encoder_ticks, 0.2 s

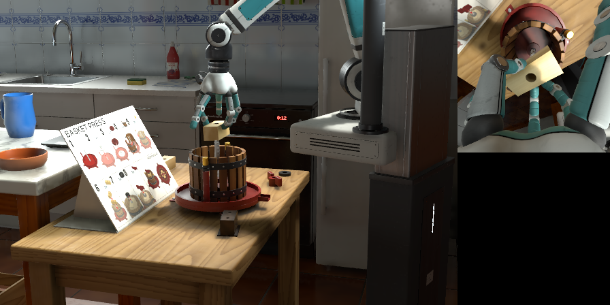R joints -38 3 125 -1 50 -163, 383 248 240, 2 1 -100, -93 -36 -2, 38, tips 0 -34 148, 112 -37 129, 12 20 144, -13 20 144, -111 -36 130. Torso joints 678. Base. Camera -782 1650 578, 61 -76 -23, -78 -62 -2
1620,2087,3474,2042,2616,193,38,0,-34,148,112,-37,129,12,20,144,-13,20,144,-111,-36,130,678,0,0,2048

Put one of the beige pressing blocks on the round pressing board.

1612,2077,3493,2026,2584,205,23,0,-5,134,112,-36,129,7,4,135,-7,4,135,-112,-36,129,678,0,0,2048
